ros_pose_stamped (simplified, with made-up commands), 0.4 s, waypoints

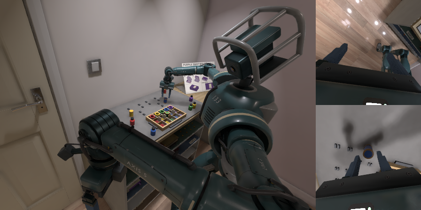R 425 -465 79, 0 0 -100, -100 -1 0, 46. L 375 450 246, 0 0 -100, 0 -100 0, 110. Base. Camera 221 643 650, 20 -84 -51, -96 -28 8
right_pose: {position: {x: 0.4247, y: -0.4645, z: 0.0791}, orientation: {x: 0.711, y: -0.703, z: -0.001, w: 0.002}}
right_gripper: {position: 0.0460}
left_pose: {position: {x: 0.3751, y: 0.4504, z: 0.2456}, orientation: {x: -1.000, y: 0.000, z: 0.000, w: 0.000}}
left_gripper: {position: 0.1100}
base: {forward: 0.0000, left: 0.0000, turn_left: 0.000}

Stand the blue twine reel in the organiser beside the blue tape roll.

right_pose: {position: {x: 0.4244, y: -0.4645, z: 0.0626}, orientation: {x: 0.711, y: -0.703, z: -0.001, w: 0.002}}
right_gripper: {position: 0.0468}
